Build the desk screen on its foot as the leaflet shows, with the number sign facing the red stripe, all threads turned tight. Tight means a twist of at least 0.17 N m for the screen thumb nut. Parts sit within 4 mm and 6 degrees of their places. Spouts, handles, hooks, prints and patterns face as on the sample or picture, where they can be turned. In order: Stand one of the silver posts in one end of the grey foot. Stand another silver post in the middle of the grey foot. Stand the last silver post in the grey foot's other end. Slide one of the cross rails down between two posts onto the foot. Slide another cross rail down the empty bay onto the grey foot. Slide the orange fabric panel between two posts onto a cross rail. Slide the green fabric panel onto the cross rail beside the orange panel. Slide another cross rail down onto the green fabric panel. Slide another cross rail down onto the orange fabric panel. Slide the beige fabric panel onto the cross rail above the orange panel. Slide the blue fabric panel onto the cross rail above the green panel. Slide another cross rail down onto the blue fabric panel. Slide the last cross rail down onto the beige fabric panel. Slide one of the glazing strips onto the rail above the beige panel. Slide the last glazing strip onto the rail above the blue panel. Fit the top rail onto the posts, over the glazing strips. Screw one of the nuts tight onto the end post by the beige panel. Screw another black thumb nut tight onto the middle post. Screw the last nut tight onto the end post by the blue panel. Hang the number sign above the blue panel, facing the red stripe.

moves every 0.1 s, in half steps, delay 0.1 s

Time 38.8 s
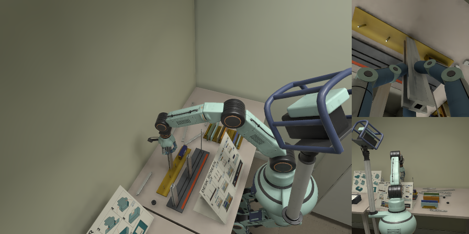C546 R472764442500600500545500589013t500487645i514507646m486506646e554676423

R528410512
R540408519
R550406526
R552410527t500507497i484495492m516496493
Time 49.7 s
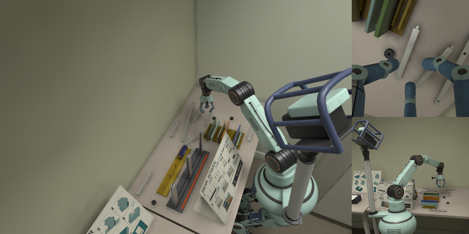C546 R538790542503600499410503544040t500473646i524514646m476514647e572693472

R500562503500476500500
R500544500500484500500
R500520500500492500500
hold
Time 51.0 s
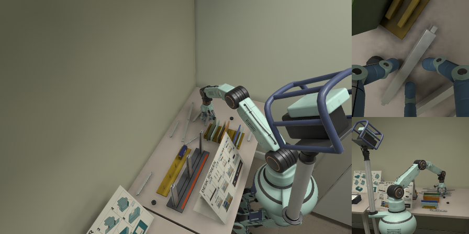C546 R539811546503600499406503534040t500473646i524514646m476514647e570706479

hold
hold
Rt500511500i491495500m510495500
hold
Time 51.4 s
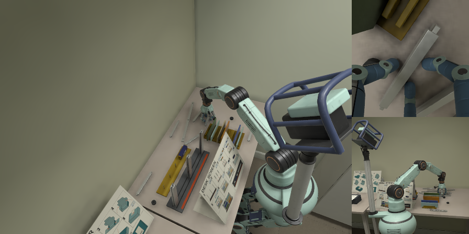C546 R539812546502600500406502534039t500473646i524513646m476513646e570706479

Rt500511500i490495500m510495500
Rt500501500i496498501m501500501
Rt500499499i496498500m498501500
Rt500505498i497498499m503498499
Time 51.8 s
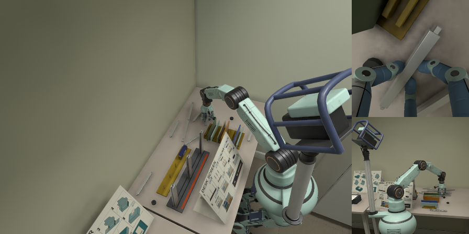C546 R539812546502600500406502534022t500481648i517510647m484510647e570706479

Rt500512495i491494495m511493494
Rt500518492i484490490m519489490
Rt500518491i482488488m519488488
Ri486488491m513488492
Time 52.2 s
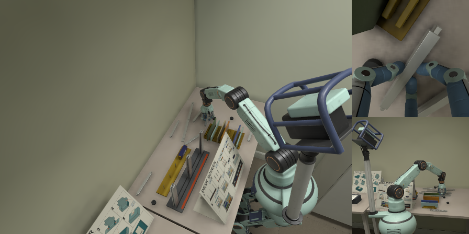C546 R539812546503600499406503534013t500483646i509509644m491509644e570706479

Ri490489493m510489492
hold
hold
R500484500
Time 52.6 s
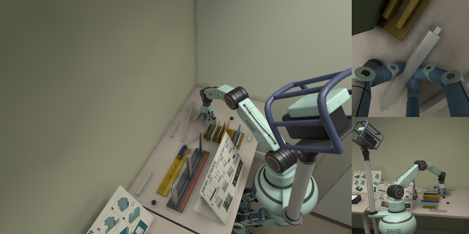C546 R539812546503600499406503534011t500483646i507509643m493509643e569706479

R500462500
R500430500502502501500
R499408494
R496394488499502502500
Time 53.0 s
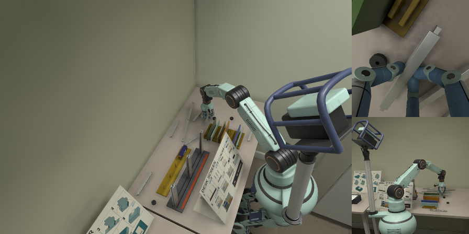C546 R539802546502600500406502535011t500483646i507509643m493509643e571698475

R493394478499502502500
R488396465500502500500
R483402451
R481414437
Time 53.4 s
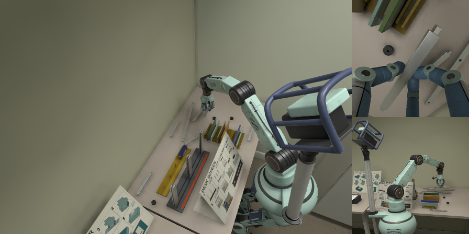C546 R538781541501600500407501536011t500483646i507509643m493509643e573688469

R477422425
R474434415
R472444409
R470452408
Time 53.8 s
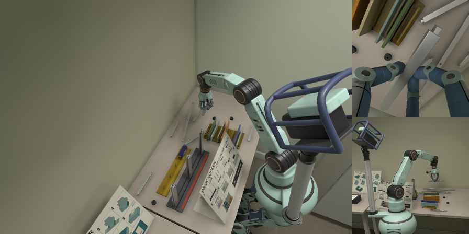C546 R532763522502600500407502536011t500483646i507509643m493509643e575672451

R471454406
R471456403
R471456403
R471460403
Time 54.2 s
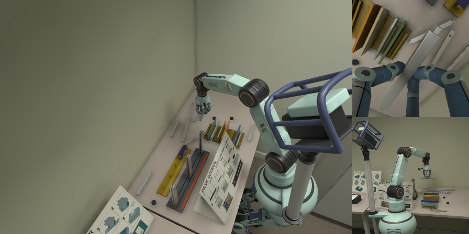C546 R526753501502600500407502536011t500483646i507509643m493509643e579664437

R469462402
R470464398
R471468399500502500500
R470474398
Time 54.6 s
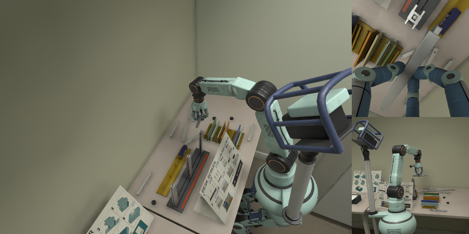C546 R519745479502600500407502536011t500483646i507509643m493509643e583659426

R470482398499504502500
R471492396498506503500
R473502397498506503500
R476518407498506503500
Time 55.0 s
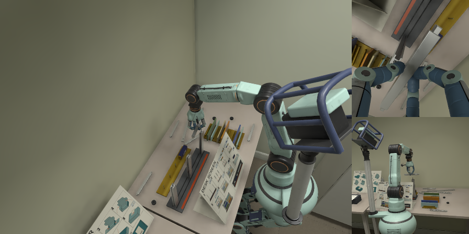C546 R513742457501600500408500540011t500483646i507509643m493509643e587656419

R481534423499506502500
R486540454499506502500
R493540478499504502500
R499526494
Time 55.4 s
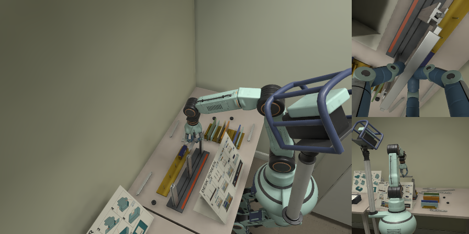C546 R509749443500600500410499544011t500483646i507509643m493509643e586657417

hold
hold
hold
R500502500
R500506500
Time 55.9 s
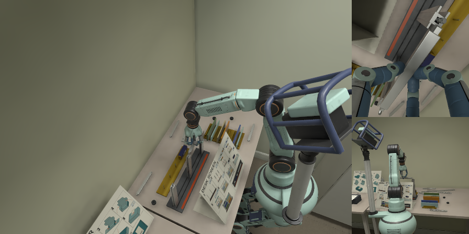C546 R509752443499600500410499544011t500483646i507509643m493509643e585657417

R502510501
R502510501
R501510498
R501512498
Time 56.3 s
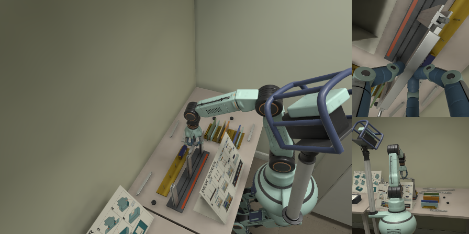C546 R509753443499600500410499544011t500483646i507509643m493509643e585657418

R500512500
R500510500
hold
R500500500
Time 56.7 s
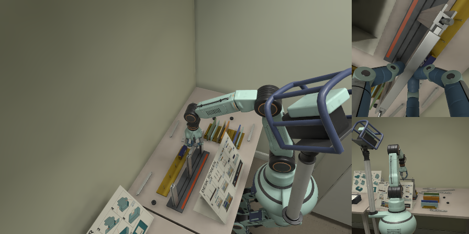C546 R509756443499600500410499544011t500483646i507509643m494509643e584657418

hold
hold
R500516500
R500536500
R499554502
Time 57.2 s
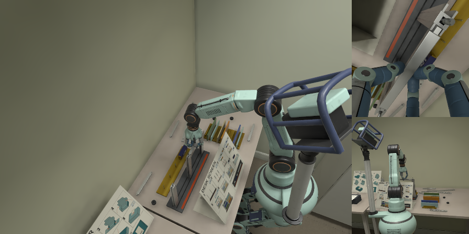C546 R509757443499600500410499544011t500483646i506509643m494509643e584657418

R500568500
R500580500
R500586500
R500588500
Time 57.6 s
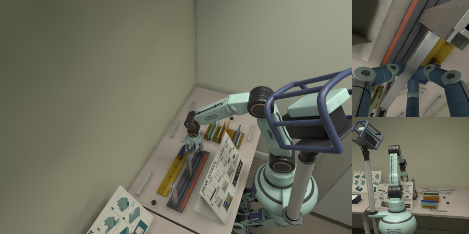C546 R509774443499600500410500544011t500483646i506509643m494509643e575662421

R500590500
R500590500
R500588500
R500582500
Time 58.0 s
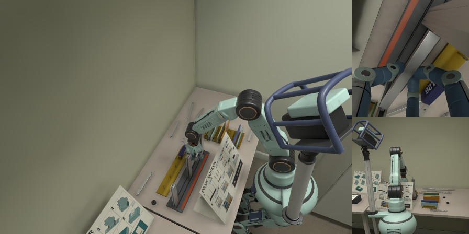C546 R509794443499600500410500544010t500483646i506509643m494509643e564669424

R500572500
R500550500
R500532500
R501514498
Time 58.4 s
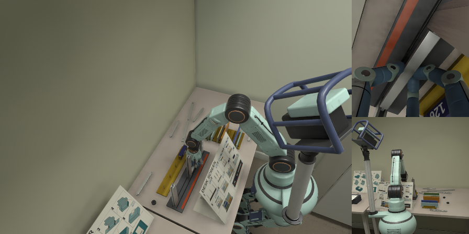C546 R509807443499600500410500544010t500483646i506509643m494509643e557675427

hold
R500504500
hold
R500500500
hold
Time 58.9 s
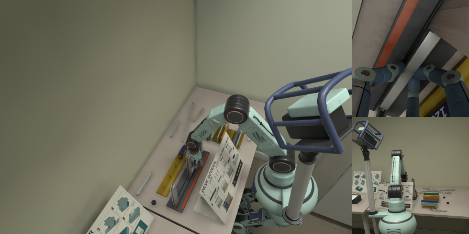C546 R509808443499600500410499544010t500483646i506510643m494510643e557675427

hold
hold
R500500500
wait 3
Rt500516493i491491493m510490493
R500502500t500508497i496495497m504495497
R500504500t500499500i501500500m499500500
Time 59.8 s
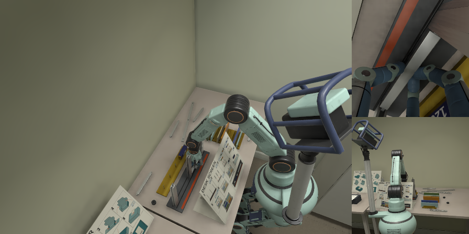C546 R509808443499600500410499544011t500483646i506510643m494510643e557675427

Rt500497500i503501500m497501500
Rt500495500i504502500m496502500
R500504500t500490500i512504502m489504502
Rt500489500i516505503m484504503
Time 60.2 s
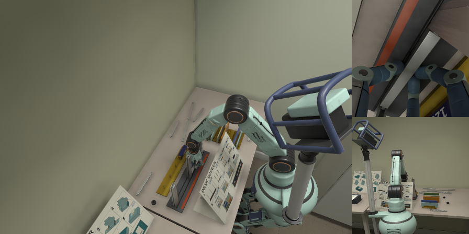C546 R509808443499600500410499544019t500478646i510512643m490512643e556675427

Ri518505504m482505504
Rt500498500i517504504m482504504
Rt500501501i506500502m483504504
Ri499499501m493501502
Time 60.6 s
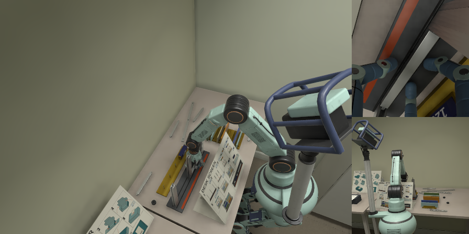C546 R509809443499600500410499544047t500471646i528516647m471516647e556675427

R500488500t500501500i496498500m503499500
R500472500m506498500
R500450500
R499426502
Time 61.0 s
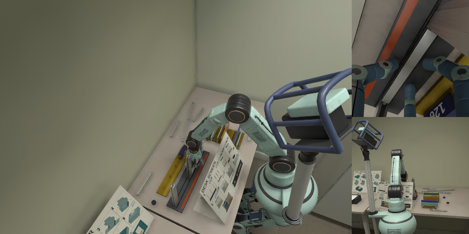C546 R509805443499600500410499544042t500472646i525514647m473515647e558674426

R499408502
R499400502
R496400509500504500500
R489404522500506500500
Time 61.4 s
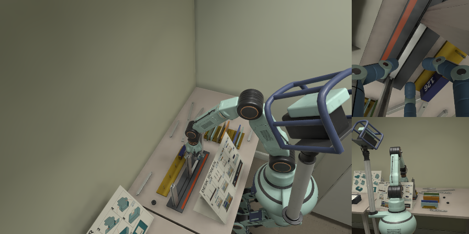C546 R509781444498600500411499545041t500472646i524514647m475514647e572664422

R476428544500512497500
R463458569500518497500
R459490586498522499500
R463512594498524499500
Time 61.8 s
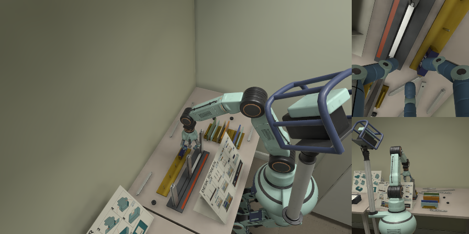C546 R502771457499600499417500555040t500472646i524514647m475514647e570665426

R478526597498524499500
R492534597500524500500
R509538595500524500500
R520538590501522498500
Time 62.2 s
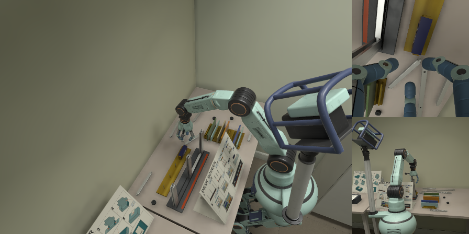C546 R500777478500600498428502569040t500472646i524514647m475514647e563674437

R524544583501520498500
R521552571500518500500
R516560553500518500500
R513566536501516498500
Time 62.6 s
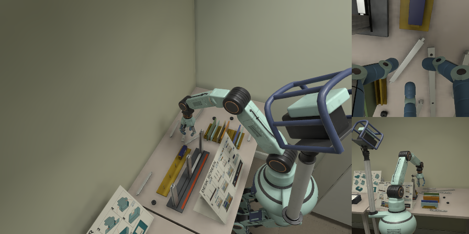C546 R504789494501600497439503579040t500472646i524514647m475514647e560682447

R508560520503512500500
R504548508502508501500
R502530501
R500512500
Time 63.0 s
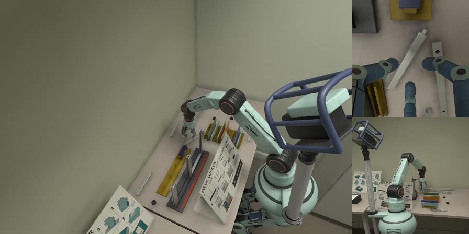C546 R505799497501600497444503583040t500472646i524514647m475514647e557687451

hold
hold
R500502500
R507510505
R512520511500498500500
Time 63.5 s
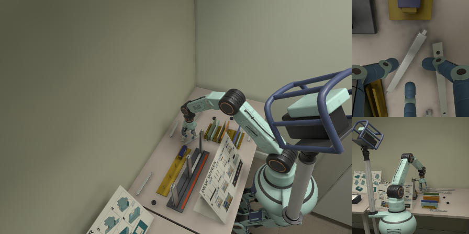C546 R506800497501600498444502583040t500472646i524514647m475514647e557687451

R518530516
R522536518500496500500
R518536516
R511534508
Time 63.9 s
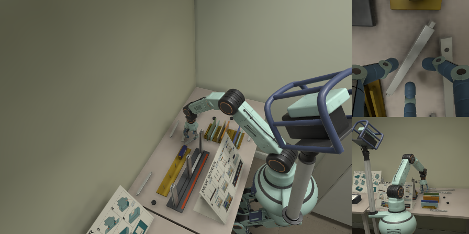C546 R510807500501600498442502582040t500472646i524514647m475514647e556690455

R503530502
R500524500
R500514500
hold
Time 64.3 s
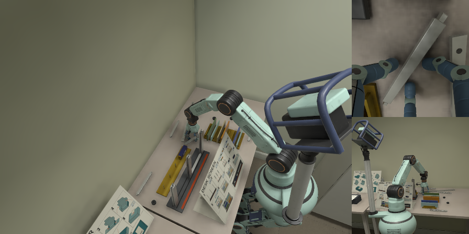C546 R510812501501600498442502582040t500472646i524513647m475513647e555692456

Rm501501500
hold
Rt500505500i494498500m506498500
Rt500511500i489495500m511495500
Rt500511500i489495500
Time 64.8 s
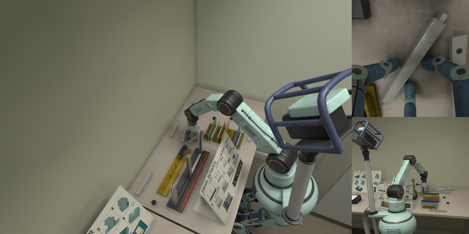C546 R510812501500600498442502582031t500476647i521512647m480512647e555692456

Rt500502499i497498499m503498499
Rt500506497i492495496m508495496
Rt500513493i486491491m515491491
Rt500516493i482489490m518489490
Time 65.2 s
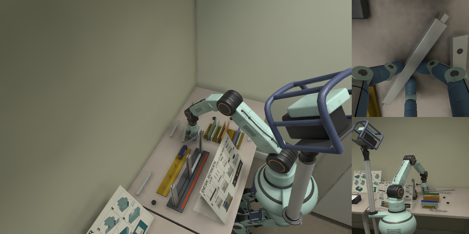C546 R511812501501600498442502582019t500481646i514509645m486509645e555693456

Rm514490491
Rt500515493i490490493m509490493
Ri493490494m507490494
Ri491491493m509490493
R500498500
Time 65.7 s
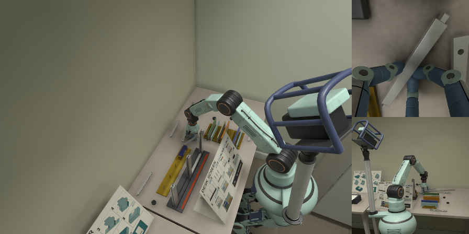C546 R511813501501600498442502582010t500481645i507508642m494508642e555693456

R500484500
R498464499500498500500
R498436496
R497416490500496500500
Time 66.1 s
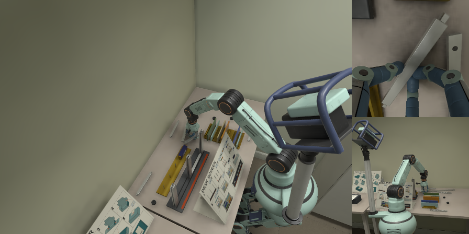C546 R510807500501600498442502581010t500481645i506508642m494508642e556691455

R494404484500494500500
R491402474500494500500
R486404461500494500500
R484408450498492499500
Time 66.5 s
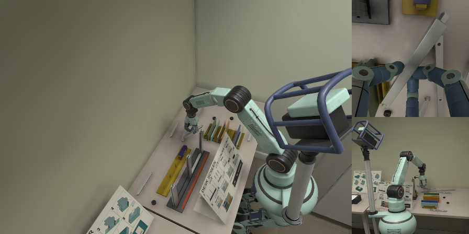C546 R509786496500600498438502579010t500481645i506508642m494508642e562680448

R481418440498490499500
R476424434500488500500
R474432425500488500500
R474440420500488500500
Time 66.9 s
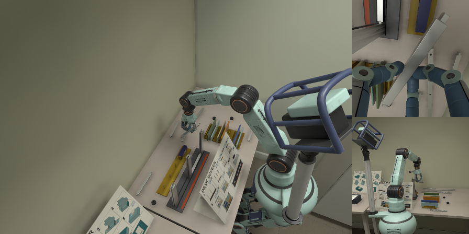C546 R504769482500600498432501574010t500482645i506508642m494508642e567671438

R471444416500488500500
R471446416499488502500
R473450414499488502500
R475452411500488500500
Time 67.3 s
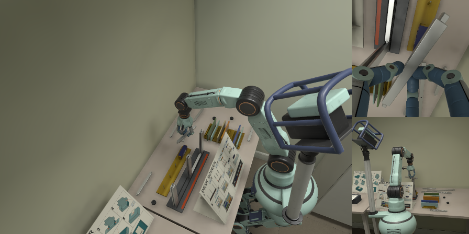C546 R497755461500600499425501566010t500482645i506508642m494508642e571665427

R476454409500488500500
R477456405497488500500
R481464406497488500500
R484470402500488500500
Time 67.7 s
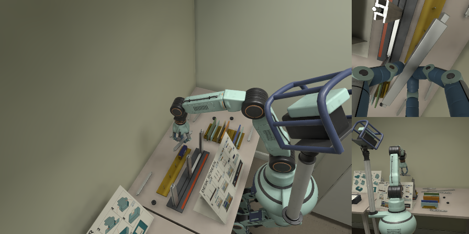C546 R493747444500600499420501560010t500482645i506508642m494508642e573663421

R486476399500488500500
R490484397499488502500
R493494399499488502500
R495504403499490502500
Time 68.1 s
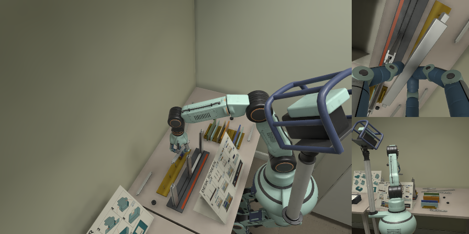C546 R490742419499600499414500551010t500482645i506508642m494508642e575661414

R496520416499490502500
R497534432500490500500
R499540457498492499500
R498536482497494500500
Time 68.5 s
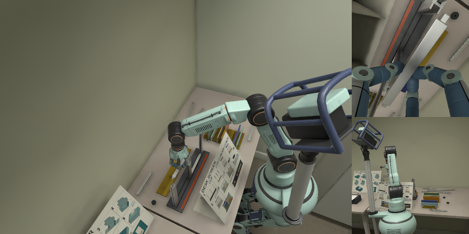C546 R489749404499600500411500545010t500482645i506508642m494508642e572662410

R501522496
hold
hold
hold
R500502500
